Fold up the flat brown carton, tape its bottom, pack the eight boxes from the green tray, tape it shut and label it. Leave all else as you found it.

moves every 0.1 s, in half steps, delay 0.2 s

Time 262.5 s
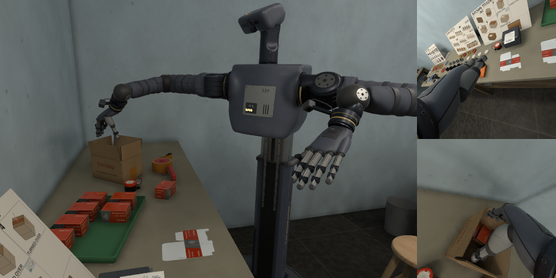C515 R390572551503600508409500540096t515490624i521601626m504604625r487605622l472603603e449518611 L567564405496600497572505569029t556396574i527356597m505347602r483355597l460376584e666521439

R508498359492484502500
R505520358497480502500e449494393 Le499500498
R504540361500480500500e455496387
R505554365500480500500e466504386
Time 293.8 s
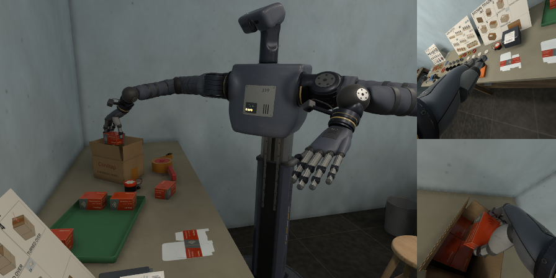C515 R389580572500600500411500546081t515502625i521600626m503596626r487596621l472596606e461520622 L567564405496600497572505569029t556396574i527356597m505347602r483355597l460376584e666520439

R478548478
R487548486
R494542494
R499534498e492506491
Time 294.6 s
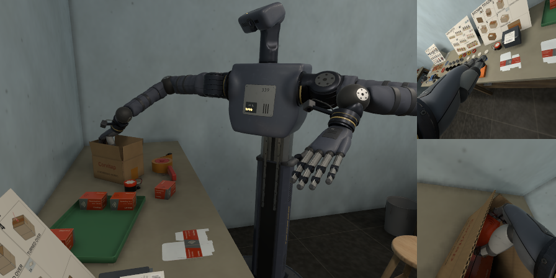C515 R383600566500600500411500546081t515502625i521600626m503596626r487596621l472596606e451520613 L567564405496600497572505569029t556396574i527356597m505347602r483355597l460376584e666520439

R500518500
hold
hold
hold
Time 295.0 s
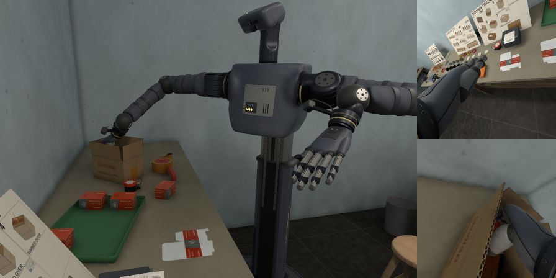C515 R383606566500600500411500546081t515502625i521600626m503596626r487596621l472596606e450520612 L567564405496600497572505569029t556396574i527356597m505347602r483355597l460376584e666520439

Rt500508500i500495501m500498500r500498500
R500500500t501500500i500499500m500499500r500500501
Rt500499500i500502499m500502500r500502500l500501499
Rt500499500r500502500l500502499
hold
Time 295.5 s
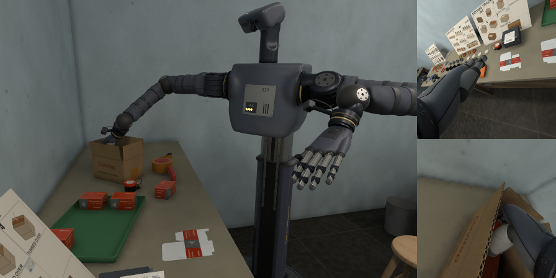C515 R383606566500600500411500546083t516500625i521599626m504596626r487597622l472596606e450520612 L567564405496600497572505569029t556396574i527356597m505347602r483355597l460376584e666520439

hold
Ri500498501
Ri500496501
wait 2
R502496499502500503500t500501501i500498500
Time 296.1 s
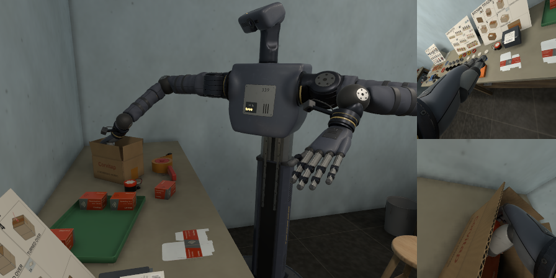C515 R383606566500600500411500546084t515499625i521599626m503598626r487598622l472598605e450520612 L567564405496600497572505569029t556396574i527356597m505347602r483355597l460376584e666520439

R503486498505500513500
R505480497508500518500
R504480500510500517500t500502500
R503484498508500514500
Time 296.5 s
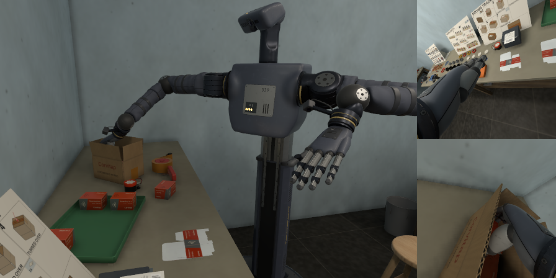C515 R384603566492600504412491546084t515499626i521597626m503598626r487598622l472598605e450519612 L567564405496600497572505569029t556396574i527356597m505347602r483355597l460376584e666520439

hold
R500500500i500501500
Rt500496500i500502500m500502500r500503500
hold
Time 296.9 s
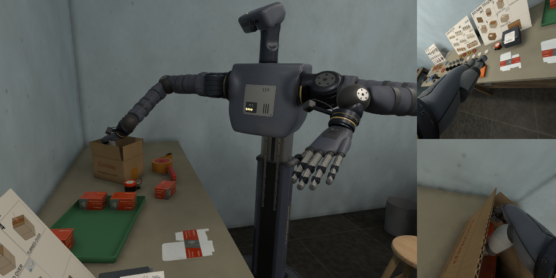C515 R384601566486599507412484546082t515501625i521597626m503598626r487598622l472598605e450519612 L567564405496600497572505569029t556396574i527356597m505347602r483355597l460376584e666520439

Rl500501500
Rt500500499i500498500m501497500r501496500
R497500502t500507499i500490500m501489500r501488500l500493503
R492500502t500507499m500489500r500488500l500490504
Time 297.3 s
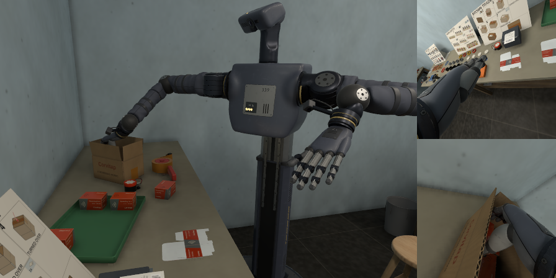C515 R384601566486599507412484546087t515497625i521598626m504599626r487600622l472599605e450519612 L567564405496600497572505569029t556396574i527356597m505347602r483355597l460376584e666520439

R490500503i500492499m500495499r500495500l500495502
R490500503t500504500i500500499m500499500r500496500l500498501
R490500503t500512500i500496500m500496500
R491500505t501520499i500492500m500493499
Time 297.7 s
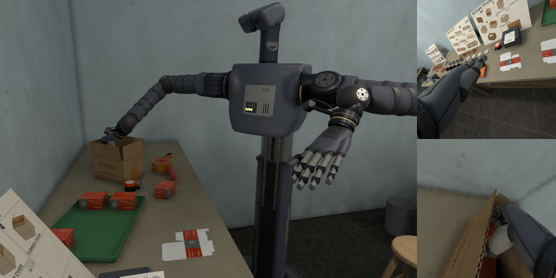C515 R382601567486599507412484546070t515504625i521588625m504590625r488589622l473589609e450519612 L567564405496600497572505569029t556396574i527356597m505347602r483355597l460376584e666520439

R491500505t501520498i500489500m500492499
R491500505t499493500i500502500m500501500
R494500501t499485500m500503501
Rt499484500
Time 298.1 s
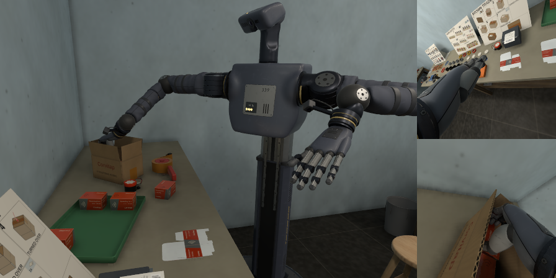C515 R380601568486599507412484546047t516520624i521580626m504583625r488587622l473589609e449519612 L567564405496600497572505569029t556396574i527356597m505347602r483355597l460376584e666520439

Rt500495500
hold
R502498499t500497500i500505500m500505500r500504500l500504499
R503488498t500489500i500513500m500513500r500512500l500509496
R507476496499500498500t500484499i500513500m500517500r500514500l500511495
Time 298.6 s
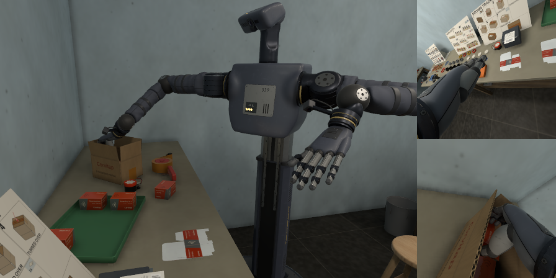C515 R380601568486599507412484546065t515506624i521586626m504586625r488587622l473589609e449519612 L567564405496600497572505569029t556396574i527356597m505347602r483355597l460376584e666520439

R517466493498500497500r500510500l500510496
R524456490496500493500i500505499r500507500
R525444504493500483500l499505498e536512534
R523432519489500477500e544512539
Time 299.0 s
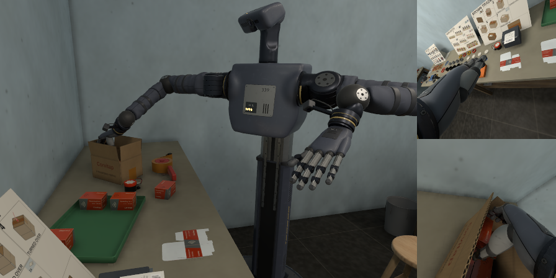C515 R382595566488599506412486546096t515490624i521600626m504603626r488601622l473600605e453519615 L567564405496600497572505569029t556396574i527356597m505347602r483355597l460376584e666520439

R522422534490500483500i500501500e548510539
R523422531498498492500
R525442467507498496500
R524462395513498495500
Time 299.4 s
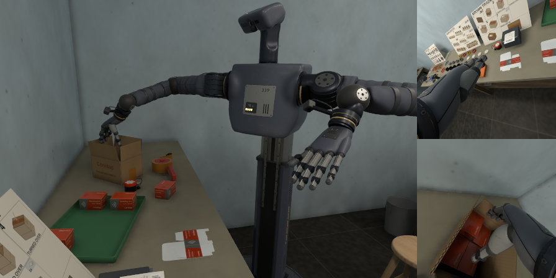C515 R388580571500600500411500546096t515490623i521604625m504604626r488605622l472601604e462521623 L567564405496600497572505569029t556396574i527356597m505347602r483355597l460376584e666520439

R522472360516496491500
R520476356516496491500
R512480361515494494500
R505486365511492496500
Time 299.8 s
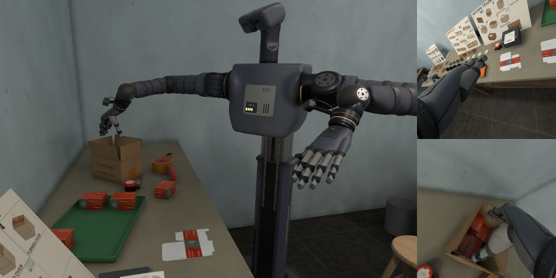C515 R394571550505600509410500544096t515490623i521603625m504604626r488605622l472601604e444518606 L567564405496600497572505569029t556396574i527356597m505347602r483355597l460376584e666520439

R502520373505484497500
R507556385502474499500
R529580402500470500500e475506426
R554588415500468500500e482512434
